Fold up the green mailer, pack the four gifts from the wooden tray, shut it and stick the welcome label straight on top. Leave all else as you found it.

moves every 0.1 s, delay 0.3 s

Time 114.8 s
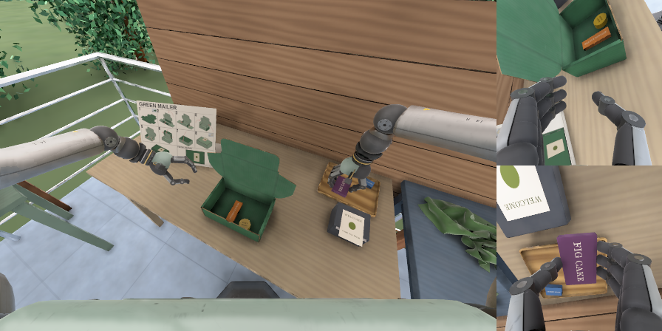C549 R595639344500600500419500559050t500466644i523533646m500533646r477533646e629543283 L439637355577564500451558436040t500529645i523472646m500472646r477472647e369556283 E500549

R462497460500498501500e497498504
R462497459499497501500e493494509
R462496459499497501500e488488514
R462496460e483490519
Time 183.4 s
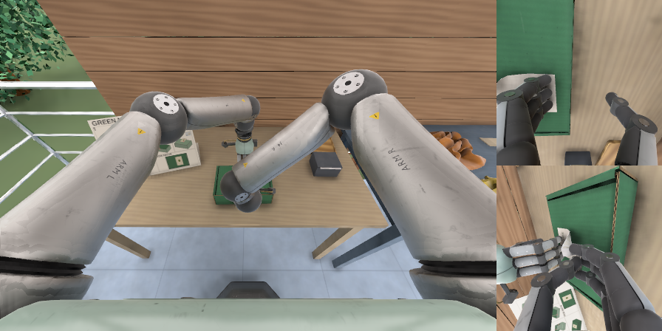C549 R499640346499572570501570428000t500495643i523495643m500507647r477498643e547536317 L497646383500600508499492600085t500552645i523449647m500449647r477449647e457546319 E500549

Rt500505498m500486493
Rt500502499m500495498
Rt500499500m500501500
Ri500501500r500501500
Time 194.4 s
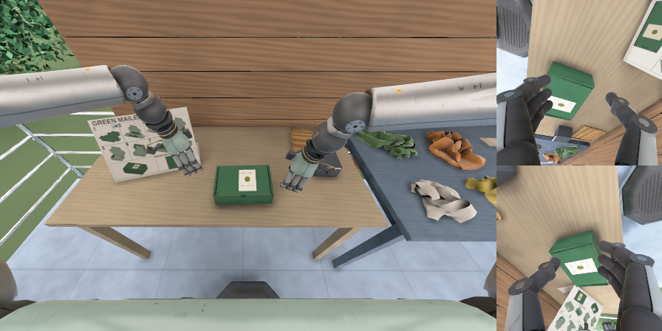C549 R537618339483596523471518406059t500461645i523538647m500537647r477537647e612519293 L447616357521597510465497594085t500552645i523449646m500449647r477449647e383530295 E500549

hold
hold
hold
hold
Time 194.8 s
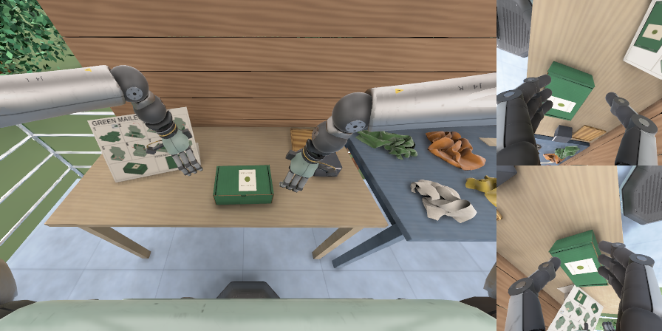C549 R537618339483596523471518406059t500461645i523538647m500537647r477537647e612519293 L447616357521597510465497594085t500552645i523449646m500449647r477449647e383530295 E500549

done
